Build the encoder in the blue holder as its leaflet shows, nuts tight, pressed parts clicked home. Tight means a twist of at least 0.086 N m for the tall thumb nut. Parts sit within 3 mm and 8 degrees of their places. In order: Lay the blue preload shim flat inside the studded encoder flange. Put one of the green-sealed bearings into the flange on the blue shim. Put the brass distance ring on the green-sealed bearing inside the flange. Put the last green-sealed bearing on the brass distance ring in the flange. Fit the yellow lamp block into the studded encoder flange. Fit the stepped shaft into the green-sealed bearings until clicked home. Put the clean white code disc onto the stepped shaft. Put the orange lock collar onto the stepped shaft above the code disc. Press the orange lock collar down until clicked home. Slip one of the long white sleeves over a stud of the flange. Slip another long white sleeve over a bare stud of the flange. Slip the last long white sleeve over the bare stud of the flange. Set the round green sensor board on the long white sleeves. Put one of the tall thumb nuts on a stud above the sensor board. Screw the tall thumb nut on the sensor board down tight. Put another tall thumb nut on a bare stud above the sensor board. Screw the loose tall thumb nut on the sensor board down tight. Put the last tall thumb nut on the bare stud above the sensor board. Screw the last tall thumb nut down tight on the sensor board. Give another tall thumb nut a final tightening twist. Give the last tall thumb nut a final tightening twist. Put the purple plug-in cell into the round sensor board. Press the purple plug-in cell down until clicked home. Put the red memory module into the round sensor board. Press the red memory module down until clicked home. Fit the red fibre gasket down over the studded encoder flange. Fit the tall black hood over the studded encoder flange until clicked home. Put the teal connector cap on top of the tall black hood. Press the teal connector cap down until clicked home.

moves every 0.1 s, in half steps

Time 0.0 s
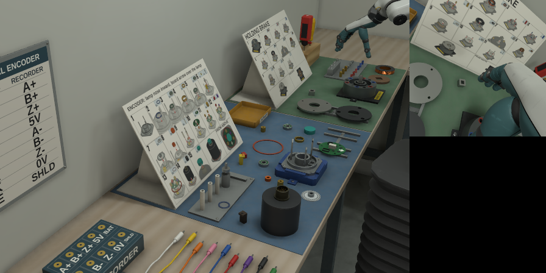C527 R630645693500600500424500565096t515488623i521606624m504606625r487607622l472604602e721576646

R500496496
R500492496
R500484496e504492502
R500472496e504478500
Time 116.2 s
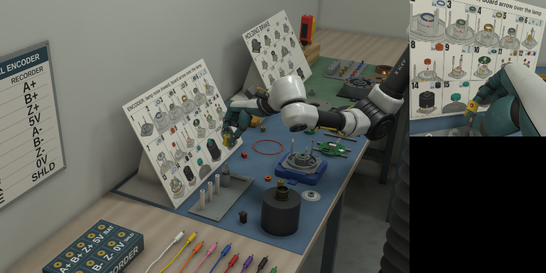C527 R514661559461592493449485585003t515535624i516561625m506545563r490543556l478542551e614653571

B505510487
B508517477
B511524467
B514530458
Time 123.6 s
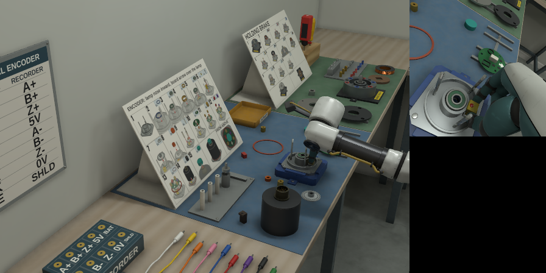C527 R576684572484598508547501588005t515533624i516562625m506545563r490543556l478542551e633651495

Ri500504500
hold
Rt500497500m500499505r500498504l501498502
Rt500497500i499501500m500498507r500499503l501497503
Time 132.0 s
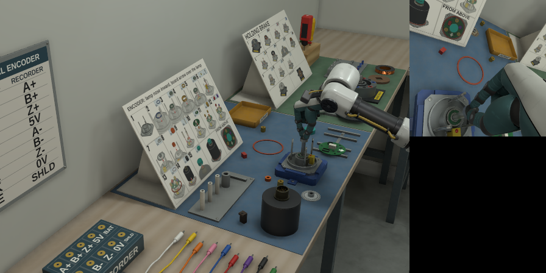C527 R568668577501600503448498585000t515537625i516555626m507545563r490542556l478541551e643643509

R500510498
R500518498
R500528498
R501534496
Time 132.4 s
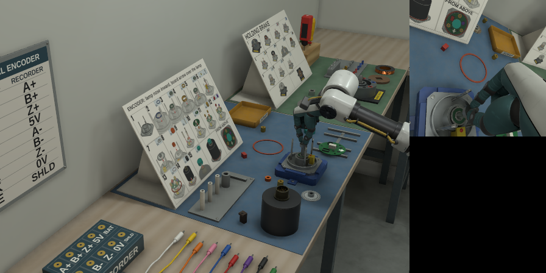C527 R569673577501600503448498585000t515537625i516555626m507545563r490542556l478541551e643645508

R501534496
R500526498
R500516498t503510497i501492497r500501500l500501500
hold
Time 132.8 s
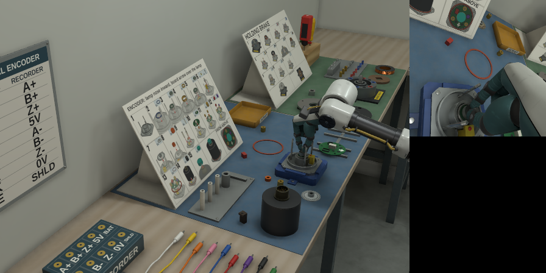C527 R569678577501600503448498585000t515537625i516555626m507545563r490542556l478541551e643646505

hold
Rt502507498i501494498m500500501
Rt502506498i501496499m500500502r500499502l501499502
Rm500499503r500499503
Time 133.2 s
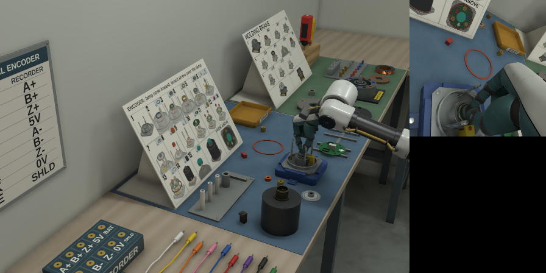C527 R569678577501600503448498585000t516537625i516555626m507545564r490542557l478541552e643646505

Rt501510497i501492497m500499503l501499502
Rt501511496i501489496m500500501r500500499l501500500
R498500498m500501498r500501498l500500499
Rl500501498
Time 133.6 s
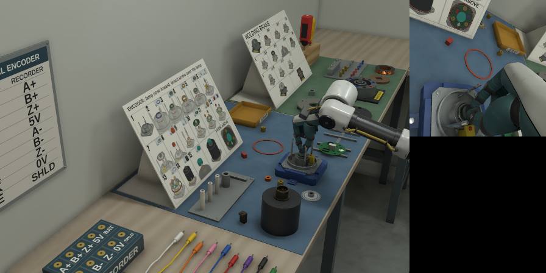C527 R569679577501600503448498585000t516537624i516555626m507545565r490542557l478541552e643646505

R500504498r500501498
R500512498m500500499
R500516498t502513496i502489496
R500522498t502516495i502487495
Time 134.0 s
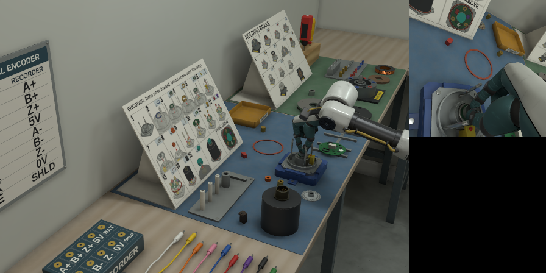C527 R568679577501600504448497585000t516537624i516554625m507545563r490543556l478542551e643646505

R500526498t502518494i503485494
R500530498t501519493i503482492
R500532500t502521492i504480491
Rt502523491i501479490
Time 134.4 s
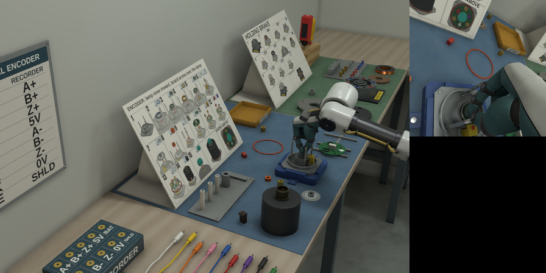C527 R568680576501600503448497585000t513539623i519544622m507545563r490543556l478542551e642646505

R499524504t503516494i499494497
R503514507m500500501r500500501
R503506507t506517494i501493496l501499501
R503496505t505519493i500492495
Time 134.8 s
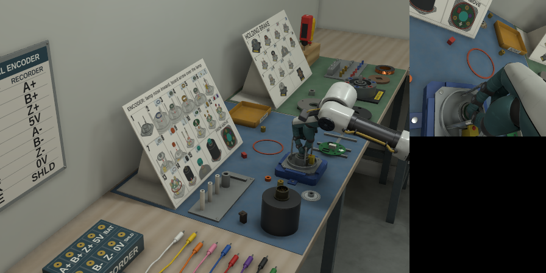C527 R568680576501600503448498585000t513538624i521543622m507545564r490543557l478541552e642646505

R503490505t505520492i500491495
R501486504t504521492
R500484502t504522491i499489494m500500499r500500499l500501499
Ri502488494
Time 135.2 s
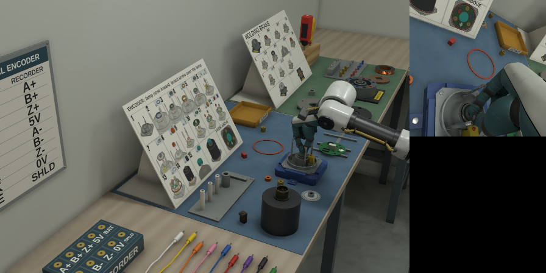C527 R568679576501600502448499585000t511538624i519543622m507545564r490543557l478542551e643646505

hold
hold
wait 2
Rt506515494i500496497m500500502r500499502l500499501
Rt505502499i498509502m500499507r500497504l501499503
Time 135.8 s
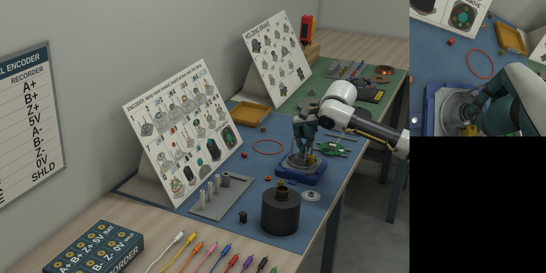C527 R568679576501600502448499585000t511538624i519543621m507545564r490542557l478541552e643646505

Rt504492501i497520504m500500508r500498508l501497506
Rt504492501i496521504r500499507l501498507
R505492507t503493501i496524505m500500505
Ri496519503m500500502r500500502
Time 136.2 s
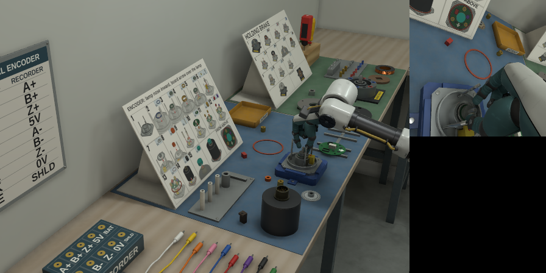C527 R569678577501600503448498585010t515530624i515565625m507544573r490540565l479539559e643646506

Ri499504501m500500501r500500501l500500501
R499492496i500497500m499499501
R499478494
R499462496
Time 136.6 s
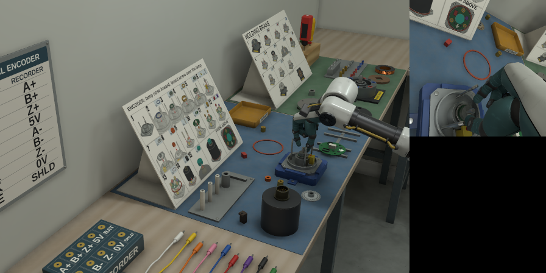C527 R569676576501600503448498585010t515529625i515565626m506543574r490540566l479539559e643646506

R500454498
R500456500
R500472498
hold
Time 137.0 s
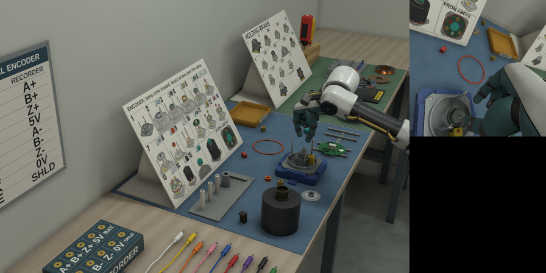C527 R569669577501600503448498585010t515529625i515565626m506543574r490540566l479539559e643644508

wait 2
Rt500499500i500501500
Rt499490502i499511502
Rt499476502i499526501
Rt500465499i500535498
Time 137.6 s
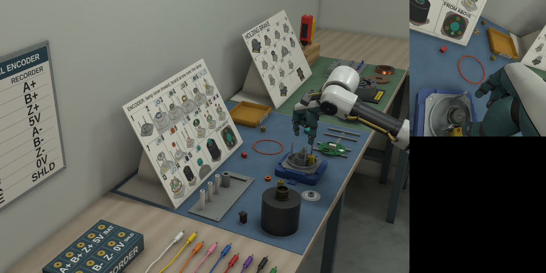C527 R569669577501600503448498585035t514513627i514583628m506543574r490540566l479539559e643644508

Rt501469497i501529496
hold
hold
Rt500497499
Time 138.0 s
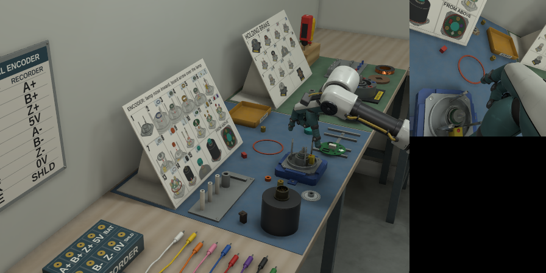C527 R569669577501600503448498585071t515488623i515606624m506543574r490540566l479539559e643644508

hold
R499496496t500515501i500489502
R499494492500496500500t500516501
R500492488500494500500t500514498i500487501
R502492486500492500500t500509492i500489492
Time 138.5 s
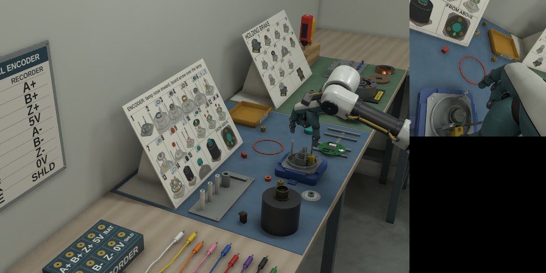C527 R569669576501600503446498584050t515504624i515594626m506543574r490540566l479539559e644644508

R501492482500490500500t501511485i500489489
R502492478500488500500t501510485i501489483
R500492476500486500500t501511490i501490489
R501496472500484502500t500510496i501490494
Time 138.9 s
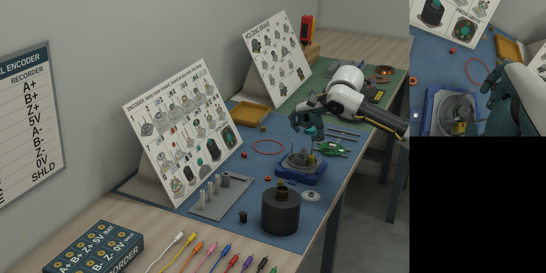C527 R569668572501600503439498579029t516517608i516577609m506543574r490540566l479539559e647644508

R501498470500484502500t500505499i500499498
R503502470498482500500t500505498i501494498m501500499r500500499l500500499
R501504470498482500500t500500499i500495500m501500500r500500501l500500501
R501508472500482500500t501500500i500495501
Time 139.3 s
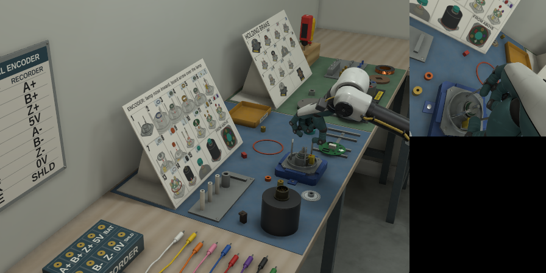C527 R569669566500600502430499571018t516524606i517570607m506543574r490540565l479539559e652644508

R501514470500482500500t501501501r500500501l500500501
R501518470498482500500t500507498i501493497m500500499r500500499l500500499
R500520467498482500500t500502500i500500499m499500500r500500499
R500522465500480500500
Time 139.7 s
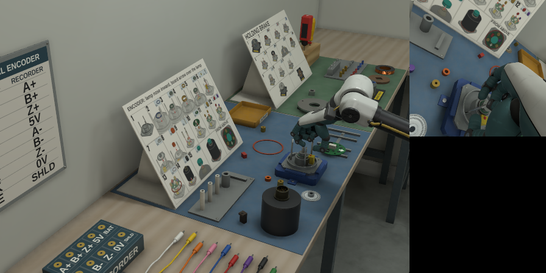C527 R570673560500600502421499561012t517527605i518565606m506543574r490540566l478539559e656645506

R501524462500478500500m500500501
R503526460498476500500i500501501l500500501
R503526462498478502500
R502526466498480502500
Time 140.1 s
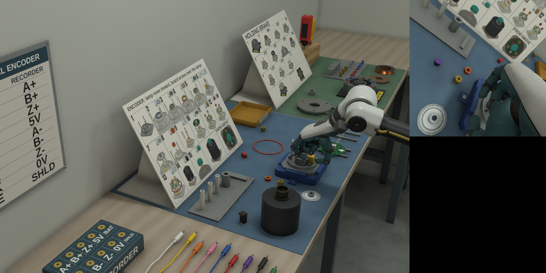C527 R570678552500600501412499548016t517525607i517568608m506543574r490540566l478539560e660646503

R499528469498482500500
R499528473500484500500
R500526478500486500500
R500524480500488500500
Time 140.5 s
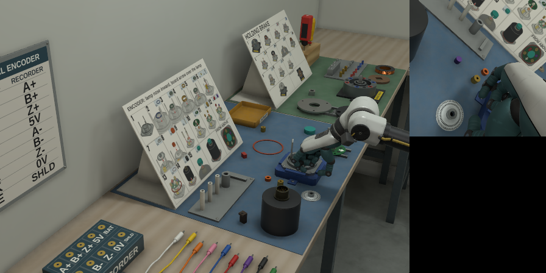C527 R570685547500600501407499537016t517525607i517568608m506543574r490540566l478539560e662648499

R501522484500492500500
R500520488500494500500
R499518492
R499514496500498500500
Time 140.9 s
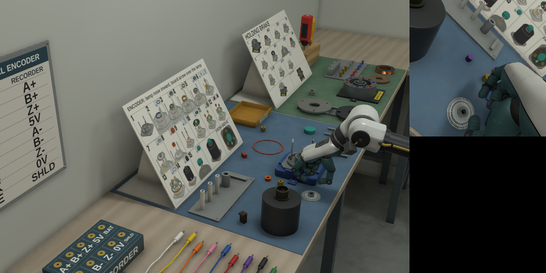C527 R571689545500600500405499532016t517525607i517568608m506543574r490540566l478539560e662649497

R498512498
R498508498
R498504498
hold
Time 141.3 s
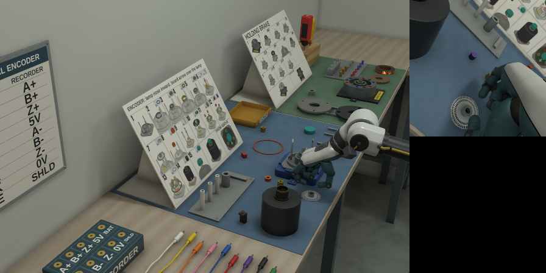C527 R570692544500600501405499532016t517525607i517568608m506543574r490540566l478539560e661650496

hold
hold
R500508498
R500522498498498498500
R500530498
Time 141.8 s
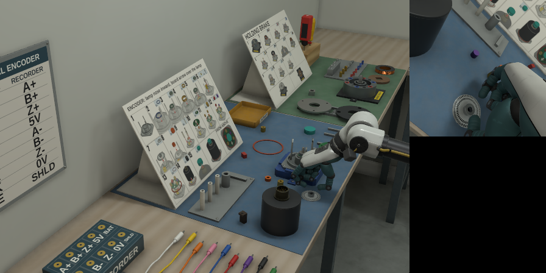C527 R571694544500600500405500531016t517525607i517568608m506543574r490540566l478539560e661650495

R498528500
R498522500
R498514498
hold
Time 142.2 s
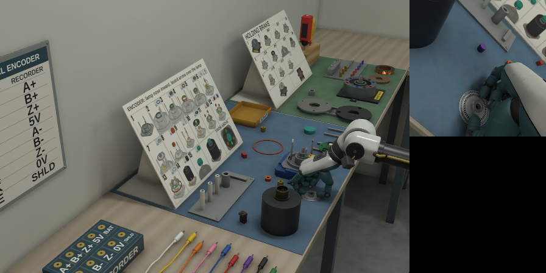C527 R570699545500600500405500531016t517525607i517568607m506543574r490540566l478539560e659651493

hold
Rt500505500i500496501
R500500498
Ri500495501
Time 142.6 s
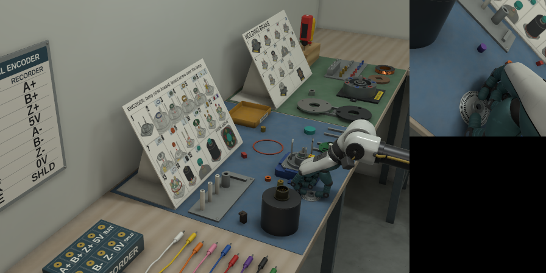C527 R570699544500600500405500531010t517529607i518565608m506543574r490540566l478539560e659651493

Rt500502500i500495500
Ri500495500
Rt500497499i500495500
Rt500499499i500499500
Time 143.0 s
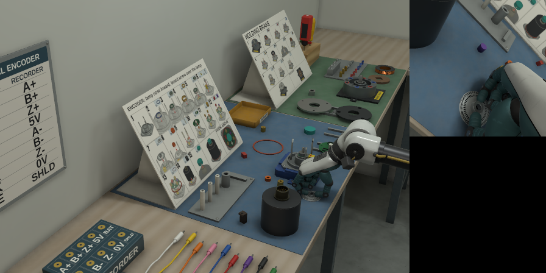C527 R570699544500600500405500531008t517529606i518560608m506543574r490540566l478539560e659651493

Rt500502499i500499499m500500498r500500499l501501498
Rt501504499i501499499m500500497r500500497
Rt501504499i501497499m500500497l501500497
R498496498m500500497r500500497l500500497
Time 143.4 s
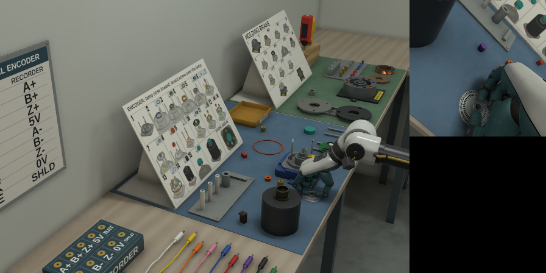C527 R571700544500600500405500531006t518531606i519560607m507543572r490540563l479540558e659651493

R498488498m500500497r500500497
R498474500m500500497r500500497l500500498
R499458504500502500500i500495498m500500497r500500497l500501498
R499444508500506500500
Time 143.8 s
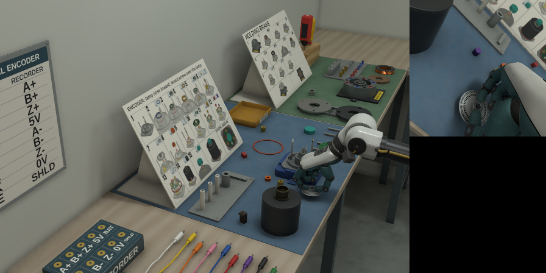C527 R571695545500600500405501532005t518532606i519560608m507543568r490540560l479540555e660650495

R499430518500512500500i500496498m500500497r500501498l500501498
R499420530500520500500
R498418544500528500500
R496424554500536500500t499501499m500501499r499501499
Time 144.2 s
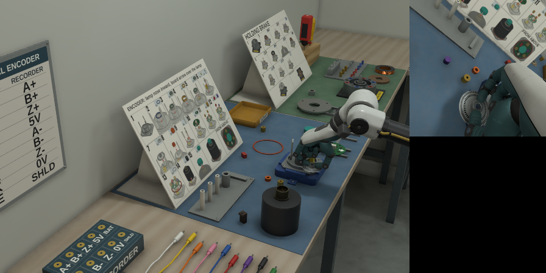C527 R571680551500600500410500544005t518532606i518560608m507543565r490541558l478541553e661646503

R497438560500540500500
R497454564500540500500
R498472567500542498500
R498486567500544498500
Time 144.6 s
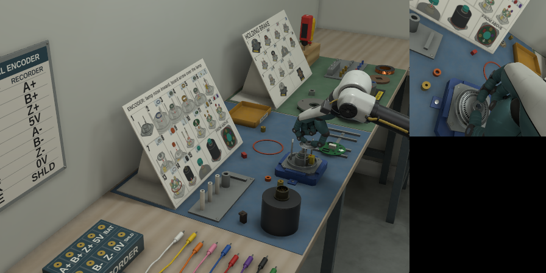C527 R570670566500600499430501571006t518532606i518560607m507544565r490542557l478541553e655643509

R498498559500538500500
R498504548502530500500
R498514534502522498500
R498522520502516498500
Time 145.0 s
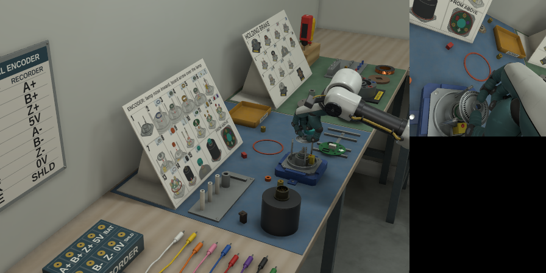C527 R570673576500600499446501584006t518532606i518560607m507544565r490542557l478541553e646643509

R501526508
R500524500
R500514498
hold
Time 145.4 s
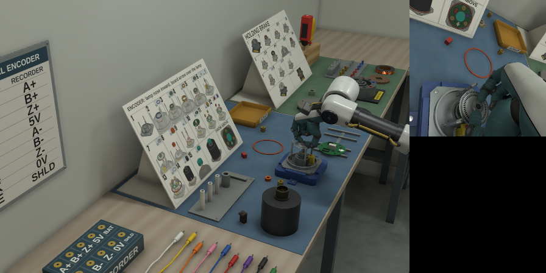C527 R570677577500600499447501585006t518532606i518560607m507544565r490542557l478541553e645645507

hold
hold
R501498496504502499500
R501502496507502497500
R499506496507500497500
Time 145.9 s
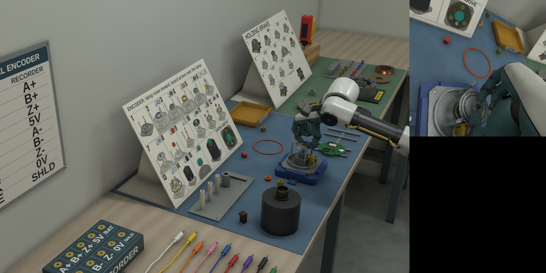C527 R570678577501600502448499585006t518532606i518560607m507544565r490542557l478541553e644645506

R498506498
R500506498
R500506498
R500508498
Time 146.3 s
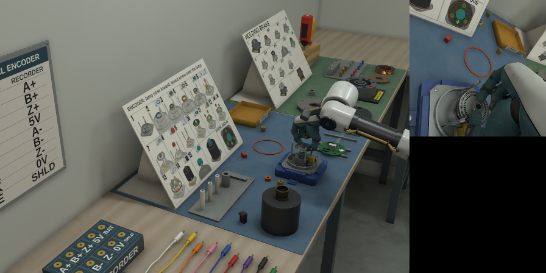C527 R570680577502600503448498585006t518532606i518560607m507544565r490542557l478541553e644646505

R500510498
R500510498
R501510496
hold
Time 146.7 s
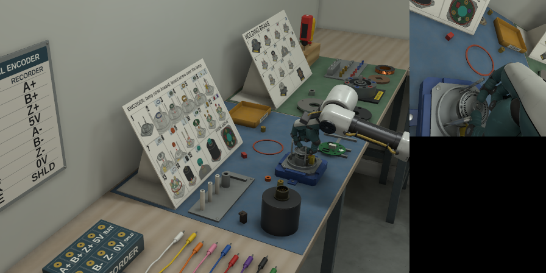C527 R570682577502600503448498585006t518532606i518560607m507544565r490542557l478541553e644647504

R500500498
hold
hold
Rt499501500i500498499
Rt500501500i500499500
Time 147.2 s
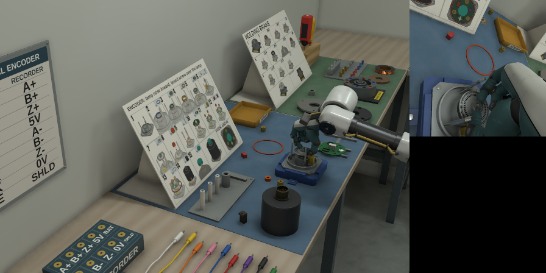C527 R570683577502600504448498585006t518532606i518560608m507544565r490542557l478541553e643647504

Rt500498500i500502500
Rt500495500i500504500
Rt499493501i499507500m500500502r500500502l500500502
Rt499496500i499506500m500499505r500500504l500499504
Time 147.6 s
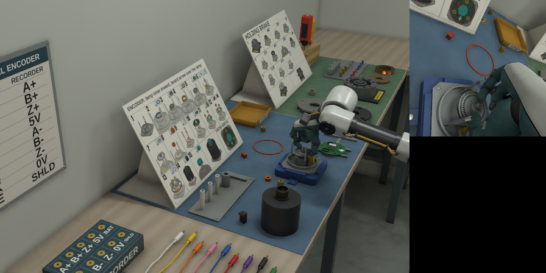C527 R570683577502600504448498585013t518527607i518565608m507544565r490542557l478541553e643647504

Rt500499500m500500506r500499505
Ri500501500m500500506r501497507l500500503
R500490498m500500505r501498508l501500502
R502472498i500499500r500499508
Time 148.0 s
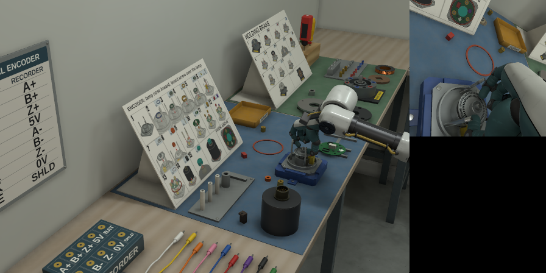C527 R570682577502600504448498585015t517526607i517568608m507544572r491539564l478540557e643647504

R502458498r499501506l501499502
R498450498r499501501
R498460498r500501498
R498476498r500501497
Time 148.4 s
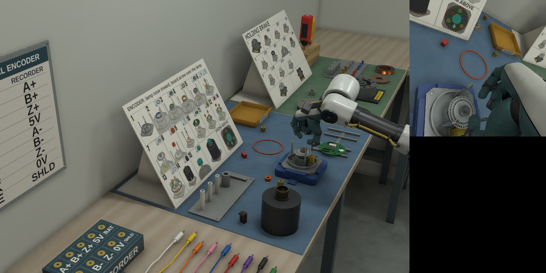C527 R570674577502600504448498585015t517526607i517567608m507544574r490540568l479539559e644645507

Rr500500498
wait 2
Rt500500501i500501502
Rt500494508i498509510
Rt501480517i497523517
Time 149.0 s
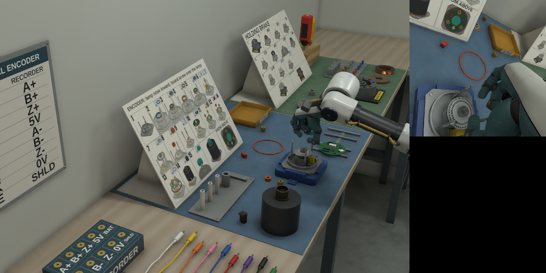C527 R570673577502600503448498585017t517525609i517570612m507544574r490540567l479539559e644645507

Rt501469515i499530513
Rt498470507i500524505
Ri501515499
Rt497491499
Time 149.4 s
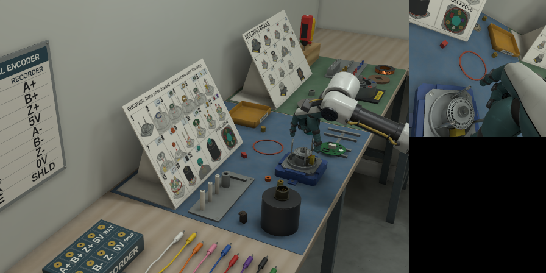C527 R570673577502600503448498585067t516491624i515603624m507544574r490540567l479539559e644645507

hold
hold
R500492498t500516502i500489502
R500486498t500511502
